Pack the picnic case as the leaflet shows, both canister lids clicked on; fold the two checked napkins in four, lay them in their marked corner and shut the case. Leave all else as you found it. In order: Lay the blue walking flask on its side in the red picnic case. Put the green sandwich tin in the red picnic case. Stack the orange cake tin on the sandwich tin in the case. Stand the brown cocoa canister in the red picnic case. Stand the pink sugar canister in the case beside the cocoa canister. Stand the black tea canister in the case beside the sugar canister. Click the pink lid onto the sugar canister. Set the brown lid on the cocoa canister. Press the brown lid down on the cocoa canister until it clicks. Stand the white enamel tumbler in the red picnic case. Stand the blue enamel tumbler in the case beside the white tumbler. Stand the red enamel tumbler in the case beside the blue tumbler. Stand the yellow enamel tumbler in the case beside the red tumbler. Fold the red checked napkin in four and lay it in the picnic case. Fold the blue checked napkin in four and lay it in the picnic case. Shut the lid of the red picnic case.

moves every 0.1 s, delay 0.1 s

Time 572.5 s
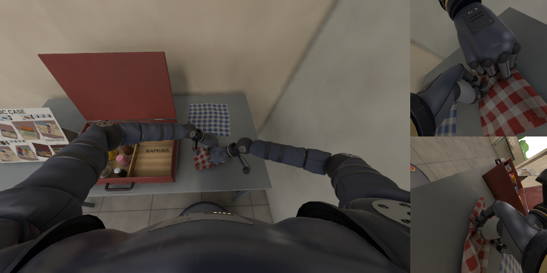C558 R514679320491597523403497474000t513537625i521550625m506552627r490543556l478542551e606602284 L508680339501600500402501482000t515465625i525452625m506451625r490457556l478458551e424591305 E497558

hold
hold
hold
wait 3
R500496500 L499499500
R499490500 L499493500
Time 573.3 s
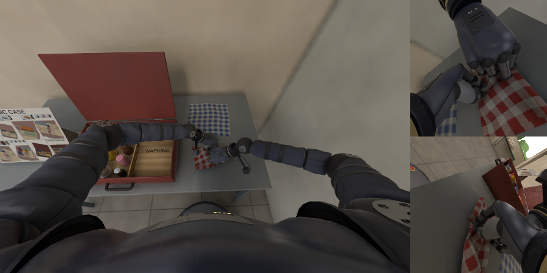C558 R514679320491597523403497474000t513537625i521550625m506552627r490543556l478542551e606602284 L508680339501600500402501482000t515465625i525452625m506451625r490457556l478458551e424591305 E497558

R498485500 L500486500
R497482499 L501482500
R497479499 L500480499
R497478499 L500478499
R497476499 L500476500e494482506
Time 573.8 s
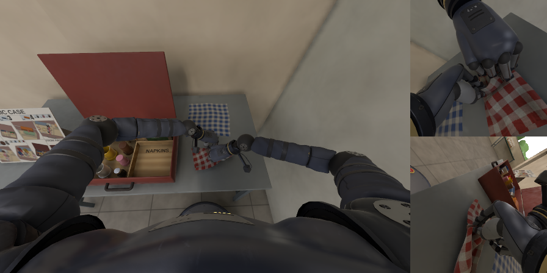C558 R513670320491597523403497475000t513537625i521550625m506552627r490543556l478542551e608599285 L508671338501600500402501482000t515465625i525452625m506451625r490457556l478458551e421584307 E497558

R498475499500502500500 L500475500500501500500
R498473499500503500500 L499473499500502500500
R497472497500503500500 L499472498499502500500
R496471496499503500500 L499471498499502500500
R495471497500503500500 L497471498500503501500e493481503
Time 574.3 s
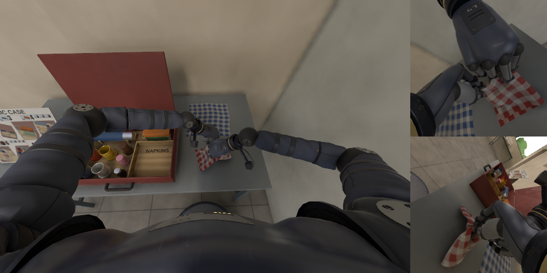C558 R512655319492597523402497478000t513537625i521550625m506552627r490543556l478542551e610595286 L508657338501600500401501485000t515465625i525452625m506451625r490457556l478458551e416575308 E497558

R494471497500503500500 L496471498e491479502
R493472496500503500500 L495471497500502500500e491483501
R491472496500504500500 L493472496500502500500e488484499
R489473496500504500500 L491472496500503500500e488485498
R488474496499503500500 L490473497e487484497
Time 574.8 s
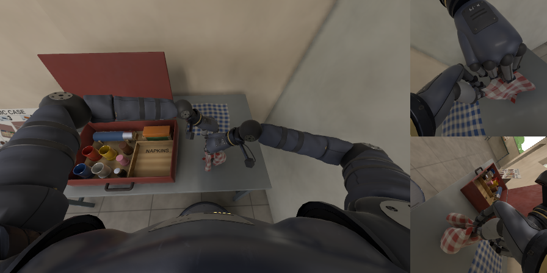C558 R508640317494597524401497485000t513537625i521550625m506552627r490543556l478542551e610592289 L505641336500600500401500489000t515465625i525452625m506451625r490457556l478458551e410565308 E497558

R487475496500503500500 L489475496499502500500
R486477495500503501500 L488477496499502500500
R486479496500503501500 L487478496500502500500
R486481497500503500500 L488480496500502500500
R486482497 L488482497500502501500
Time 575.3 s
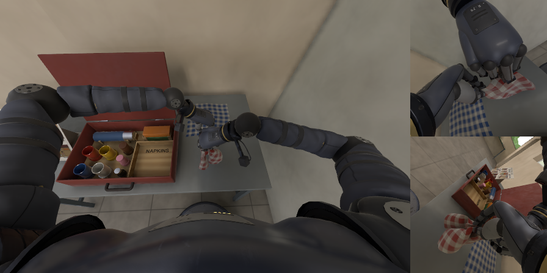C558 R501627315494597524401496490000t513537625i521550625m506552627r490543556l478542551e604592295 L499628334500600500400500493000t515465625i525452625m506451625r490457556l478458551e403559305 E497558

R486483497500502500500 L489484497
R488485497500502500500 L490485498500501500500
R490487497500502500500 L491486498499502500500
R491489498500502500500 L492488497
R494494499 L495494498
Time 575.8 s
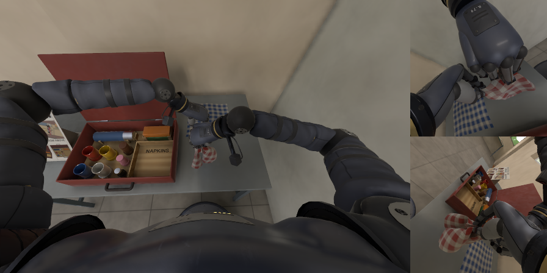C558 R494619313495597524400497494000t513537625i521550625m506552627r490543556l478542551e597592300 L493620333500600500400500496000t515465625i525452625m506451625r490457556l478458551e398555303 E497558

R498498499
hold
L501500500
hold
hold
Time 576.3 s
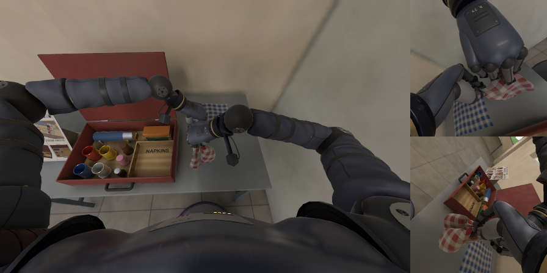C558 R493618313496597524400497495000t513537625i521550625m506552627r490543556l478542551e596592301 L492619332500600499400500496000t515465625i525452625m506451625r490457556l478458551e397555302 E497558

hold
hold
hold
hold
hold
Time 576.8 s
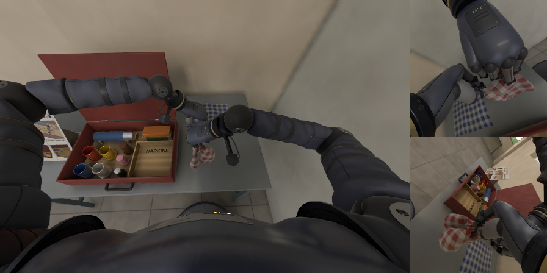C558 R493618313496597524400497495000t513537625i521550625m506552627r490543556l478542551e596592301 L492619332500600499400500496000t515465625i525452625m506451625r490457556l478458551e398555302 E497558

hold
hold
hold
hold
hold
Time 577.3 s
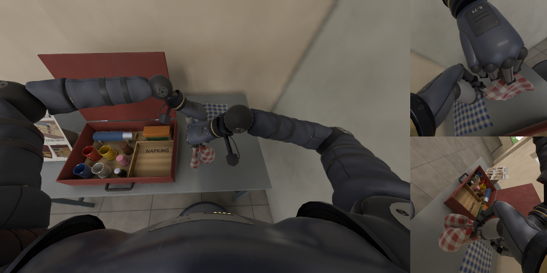C558 R494618313496597524400497495000t513537625i521550625m506552627r490543556l478542551e596592301 L492619332500600499400500496000t515465625i525452625m506451625r490457556l478458551e398555302 E497558

hold
hold
hold
hold
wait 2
R500498500t507538481i498486493
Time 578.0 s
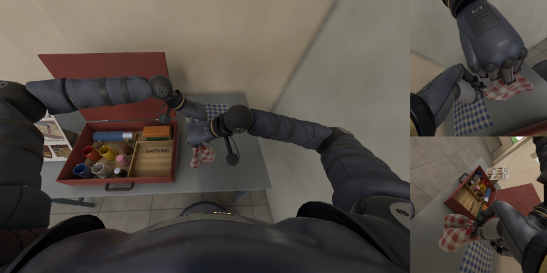C558 R493618313496597524400497495000t513537625i521550625m506552627r490543556l478542551e596592301 L492619332500600499400500496000t515465625i525452625m506451625r490457556l478458551e398555302 E497558

R500497500t505527487i500494496m499489492r500499502l500500501
R500497500t502503497i500511501m500508498r500496504l501498503
R500497500t501482500i499524502m500519499r500498508l501498507
R500497500t501477501i500520501m499522500r500499505l500499504
R500497500t500479501i500517500m500518500r500500503l500499502
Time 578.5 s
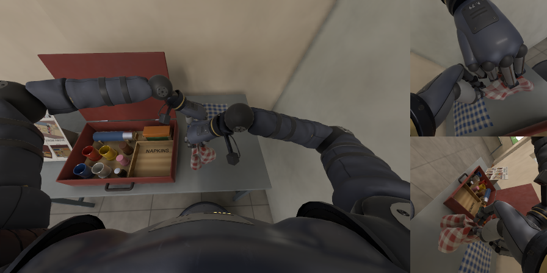C558 R494617313496597524400497495029t515525625i524569626m506569626r490540563l479540557e596591301 L492619332500600499400500496000t515465625i525452625m506451625r490457556l478458551e398555302 E497558

R504497500t500491500i500508500m500508500r500500502l500500502
R508497500t500498500i500504500
R512497500r500500502 L500499500
R515497500r500500502l500500501 Le499494500
R517498500499501500500 L500497500
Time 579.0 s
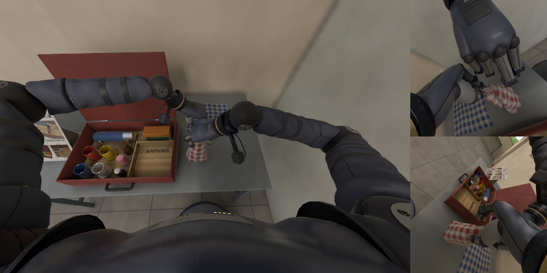C558 R498615313496597524400497495046t515517625i524577626m506577625r490540565l478540559e601589300 L492619333500600500400500496000t515465625i525452625m506451625r490457556l478458551e398554302 E497558

R517499500499503501500 L500496500
R518499501499506501500 L500494500501498500500
R520499501498508501500 L500494499501495499500
R521499501498510501500 L500494498501491499500
R521500501498511502500 L500494498501488499500
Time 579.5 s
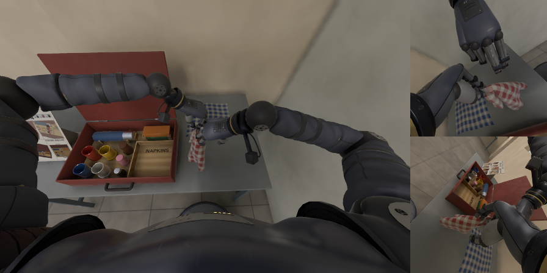C558 R509614313496598522400495507045t515517625i524577626m506577625r490540566l478539559e611587292 L492616332501600501401501489000t515465625i525452625m506451625r490457556l478458551e396551302 E497558

R522503502497512502500 L500493497501486499500
R523507504497513502500 L502492496501484498500
R523510505497514502500 L503492496501483498500
R523511506497514502500e518492477 L503492495501483498500
R522513507497514502500e517491478 L503492495501482498500
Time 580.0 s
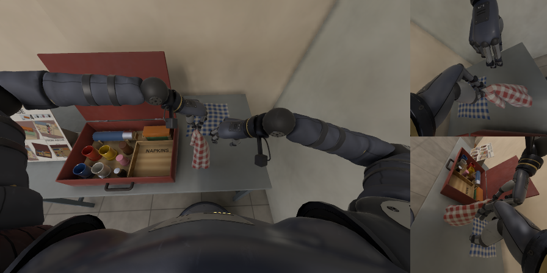C558 R520618315497598517405492529045t515517625i524577626m506577625r490540566l478539559e620585283 L493612331503600503407504464000t515465625i525452625m506451625r490457556l478458551e394547300 E497558

R522515507497514502500 L503492495501481498500
R522516507497515502500 L504493495502480498500i493516492
R522515507497515503500 L504492495502480498500
R522516508497514503500 L504492495501481498500
R521517508497514502500 L504493495501482498500
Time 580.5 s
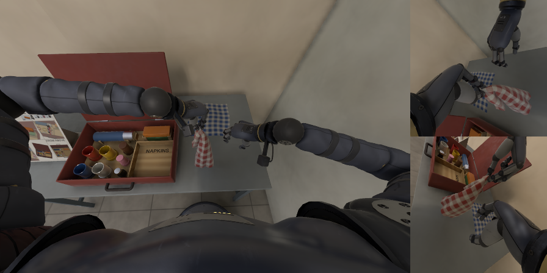C558 R533627320496599512418490556045t515517625i524577626m506577625r490540566l478539559e629580269 L495608328505600508428509431000t515465625i525452625m506451625r490457556l478458551e395550301 E497558

R519517507498514502500 L504494495501482498500
R518516507498513502500 L504493495501483498500
R517515507497512501500 L504493496502484499500e515500511
R516514506497511501500 L504494496502486499500e516498510
R514513505498509502500 L503495496501487499500e514500509
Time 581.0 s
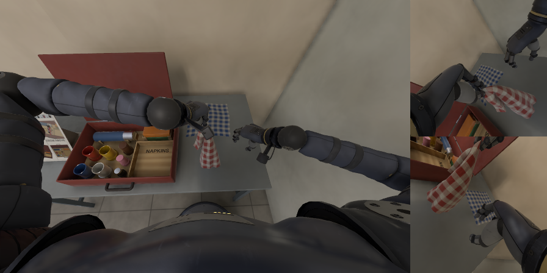C558 R541635323496600508432491573045t515517625i524577626m506577625r490540566l478539559e631580264 L497605326505599512450513414000t516464625i525452625m506451625r490457556l478458551e401552304 E497558

R512511504499508501500 L502496496500489499500e512501508
R507506502 Le508500504
R502502501500501500500 L500499499500498500500
L499500500
hold
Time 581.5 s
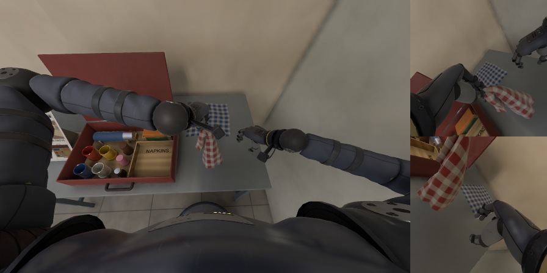C558 R546639324495600507439491579045t515517625i524577626m506577625r490540566l478539559e632579262 L498603325505599513462514409000t516464625i525452625m506451625r490457556l478458551e406551307 E497558

hold
hold
hold
L500500500
hold
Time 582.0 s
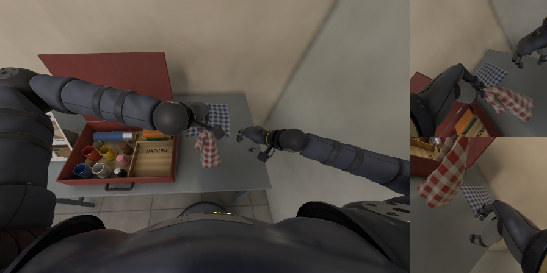C558 R546639324495600507439491579045t515517625i524577626m506577625r490540566l478539559e632579262 L498603325505599513462514409000t516464625i525452625m506451625r490457556l478458551e406551307 E497558

hold
hold
hold
hold
hold
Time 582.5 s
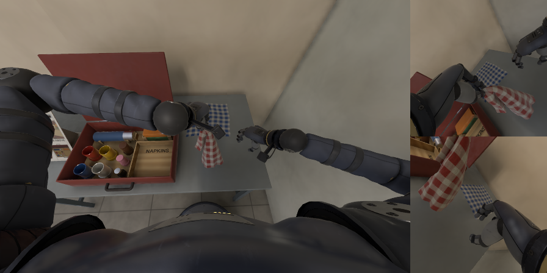C558 R546639324495600507439491579045t515517625i524577626m506577625r490540566l478539559e632579262 L498603325505599513462514409000t516464625i525452625m506451625r490457556l478458551e406552307 E497558

hold
hold
hold
hold
hold
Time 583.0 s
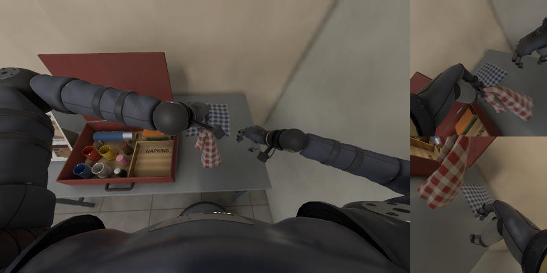C558 R546639324495600507439491579045t515517625i524577626m506577625r490540566l478539559e632579262 L498603325505599513462514409000t516464625i525452625m506451625r490457556l478458551e406552307 E497558

hold
hold
hold
hold
hold
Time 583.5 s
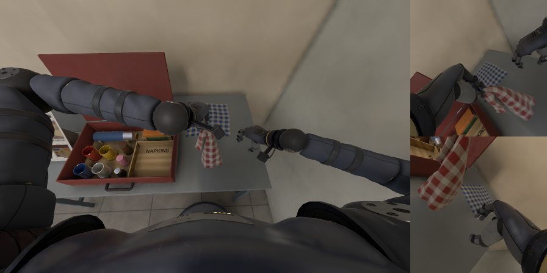C558 R546639324495600507439491579045t515517625i524577626m506577625r490540566l478539559e632579262 L498603325505599513462514409000t516464625i525452625m506451625r490457556l478458551e406552307 E497558

hold
hold
hold
hold
hold
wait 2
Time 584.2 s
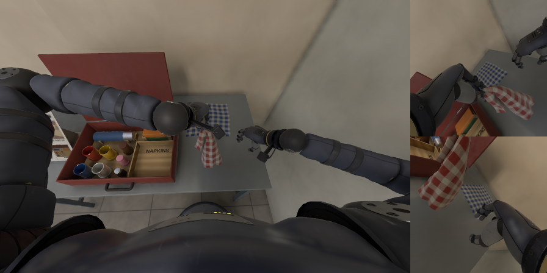C558 R546639324495600507439491579045t515517625i524577626m506577625r490540566l478539559e632579262 L498603325505599513462514409000t516464625i525452625m506451625r490457556l478458551e406552307 E497558

hold
hold
R500499501499501502500t500499500i500501500m500501500 L500500500500503500500
R500497504497501503500t500490500i500509500m500509500 L499499500500507500500
R500497506497500503500i500510500 L498499499500509500500
R500497506497500504500i500507500m500507500 L499499499500509499500
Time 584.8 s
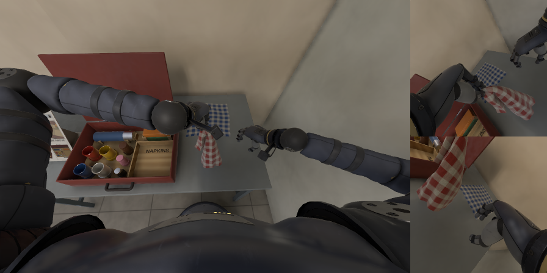C558 R545638325492600504440492580056t515512625i524582626m506582626r490540566l478539559e631578262 L498603325505599513456514411000t516464625i525452625m506451625r490457556l478458551e403551306 E497558

R500496506496500505500 L499500499500510499500
R501496507496500505500 L499500499500511499500
R501496508496500505500 L499499500500512500500
R501496508495501505500e501499502 L499499500500512500500e489493492
R500495508495501505500e500498504 L499499499500513499500
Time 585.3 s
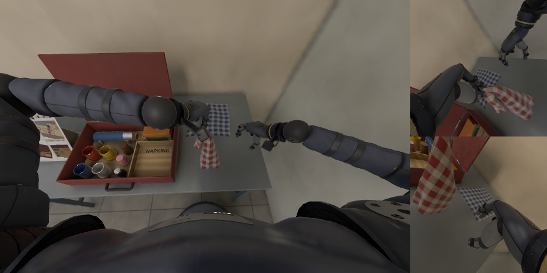C558 R546636329483599497441492580065t515507625i524586626m506587626r490540566l478539559e632577264 L498603325509599511439514422000t515464625i525452625m506451625r490457556l478458551e397550302 E497558

R499495508495501506500 L498499499500513499500
R497495508495500506500 L498499499500514500500
R495496508495500506500 L498500499500514500500
R493495509495501506500 L499499500500514499500
R492495509495501506500 L499499500500515499500
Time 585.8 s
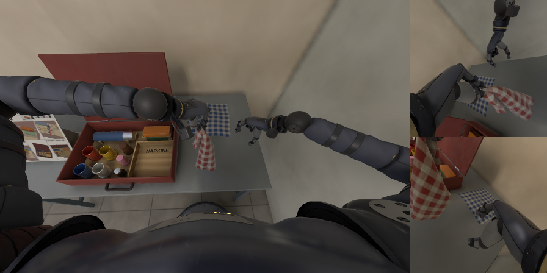C558 R544634333474596489442494581065t515507625i524586626m506587626r490540566l478539559e631577266 L497603324511599509423514438000t515464625i525452625m506451625r490457556l478458551e392548299 E497558

R491495508495500507500 L499499499500515499500
R491495509495500507500 L499499499500515499500
R490495508495501506500 L499499499500515500500
R489495508495501506500 L499499500500515500500
R489495508494501507500 L499499500500515500500e501495500
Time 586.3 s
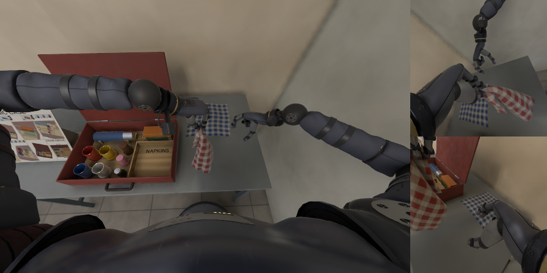C558 R538631337461590479444495583065t515507625i524586626m506587626r490540566l478539559e627582272 L497602324515599505408515464000t515464625i525452625m506451625r490457556l478458551e390543296 E497558

R489495508494500507500 L498499500500515499500
R489495507495500506500 L499499499500515499500
R489496506495501506500 L499499499500515500500
R489496506495501506500 L499499499500514500500
R488495505495500506500 L499499499500514499500
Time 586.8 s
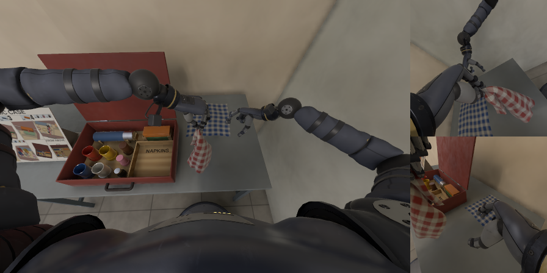C558 R532628341450582470445497584065t515507625i524586626m506587626r490540566l478539559e623586277 L496602323516599501402516490000t515464625i525452625m506451625r490457556l478458551e391547297 E497558

R489495504496500505500 L499500499500514499500e503509503
R489496504496501505500 L499500499500513500500
R490497502496501505500 L499499499501512500500
R491497500496500505500 L500499499501511500500
R492497500496500505500 L500499500500510500500
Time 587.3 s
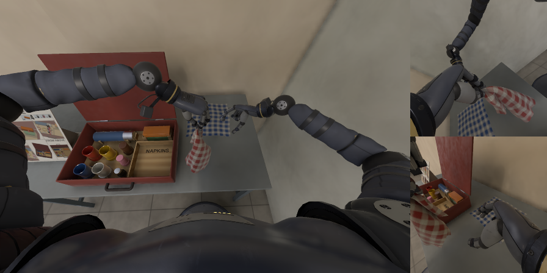C558 R525625342443574464446499584065t515507625i524586626m506587626r490540566l478539559e619589279 L496601323517598497403517514000t515464625i525452625m506451625r490457556l478458551e393551299 E497558

R492497500496501505500 L499500500500510500500
R492498500497501504500 L499500500500509500500
R494498500497500503500 L500499499500508500500
hold
R499499500
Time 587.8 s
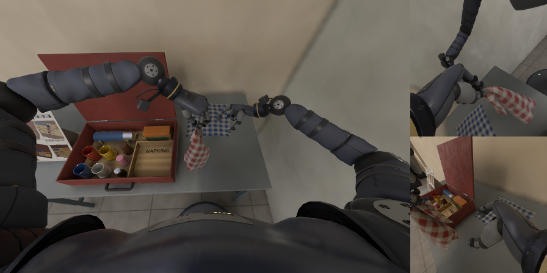C558 R521624342437567460447500585065t515507625i524586626m506587626r490540566l478539559e617591281 L495601322517598495406517530000t515464625i525452625m506451625r490457556l478458551e395554301 E497558

hold
hold
hold
hold
hold
